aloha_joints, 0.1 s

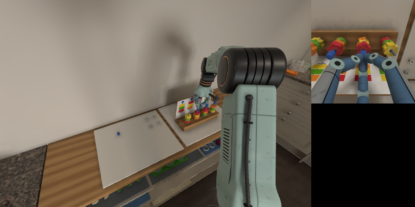R joints 36 31 82 4 63 -97, 453 -327 159, 0 0 -100, 51 86 0, 0, tips 0 -7 147, 6 3 146, -6 3 147. Torso joints 309. Base. Head -27 39. Camera 44 172 662, 69 -35 -63, -45 -89 0
[0.631, 0.533, 1.433, 0.064, 1.101, -1.695, 0.00, 0.000, -0.007, 0.147, 0.006, 0.003, 0.146, -0.006, 0.003, 0.147, 0.309, 0.000, 0.000, 0.000, -0.472, 0.688]

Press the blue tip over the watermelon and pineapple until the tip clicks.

[0.630, 0.556, 1.440, 0.065, 1.078, -1.695, 0.00, 0.000, 0.002, 0.143, -0.003, -0.001, 0.141, 0.004, -0.002, 0.142, 0.308, 0.000, 0.000, 0.000, -0.471, 0.688]
